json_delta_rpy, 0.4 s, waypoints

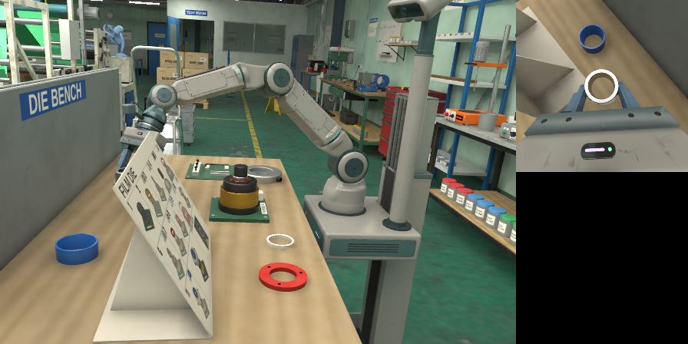R 722 284 141, 31 48 -82, 84 -54 0, 57. Base. Camera 499 1352 471, -10 -96 -28, -99 8 6

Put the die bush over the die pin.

{"arm": {"position": {"x": -117.7, "y": -73.7, "z": 67.6}, "rotation": {"roll": -0.2, "pitch": 0.2, "yaw": -28.1}, "grip": 0.42}}
